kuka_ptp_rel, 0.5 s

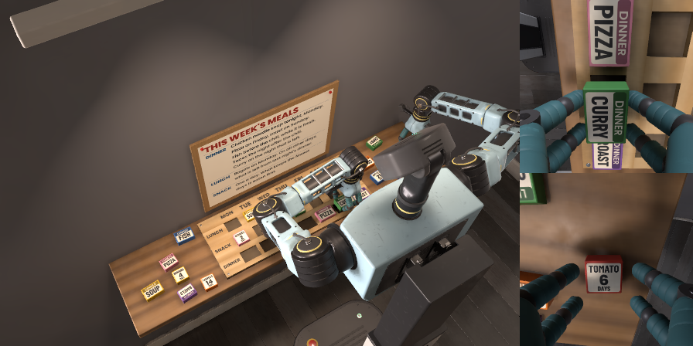R joints 52 80 -71 97 -99 73 -82, 420 -446 47, -1 0 -100, 16 -99 0, 48, tips 19 -32 131, 19 32 131, -19 32 131, -19 -32 131. L joints 56 2 -83 94 -124 97 88, 335 -87 50, 0 0 -100, 100 0 0, 34, tips 19 25 130, 19 -26 131, -19 -25 131, -19 25 131. Torso joints 814. Base. Camera -305 565 1461, 51 -27 -82, -50 -87 -3

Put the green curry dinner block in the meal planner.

R: PTP_REL {A1 0.11, A2 -0.11, A3 0.06, A4 0.22, A5 -0.10, A6 0.22, A7 0.32}
R: GRIP(49.0)
L: PTP_REL {A1 -0.12, A2 0.54, A3 -0.06, A4 0.63, A5 -0.05, A6 -0.02, A7 0.10}
L: GRIP(19.4)
